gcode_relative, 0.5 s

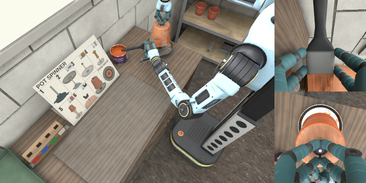R 591 -61 233, 0 0 -100, -95 -32 0, 0, tips 19 -6 130, 19 8 131, -19 6 131, -19 -8 131. L 593 72 118, 85 -51 -11, 9 -7 99, 44, tips 19 30 131, 19 -30 131, -19 -30 130, -19 31 131. Base. Camera 83 757 935, 35 -40 -85, -76 -65 -1

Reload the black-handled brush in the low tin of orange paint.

T1 G91 G1 X0.2 Y-0.1 Z24.1 A0.0 B0.0 C-0.8 S10.0
T1 M100 (thumb) 0.1 -24.9 9.6
T1 M100 (index) 0.5 38.7 23.0
T1 M100 (middle) 0.0 38.4 21.5
T1 M100 (ring) 0.0 -40.8 22.8
T2 G91 G1 X-3.4 Y38.3 Z9.0 A6.4 B-2.6 C-0.6 S29.3
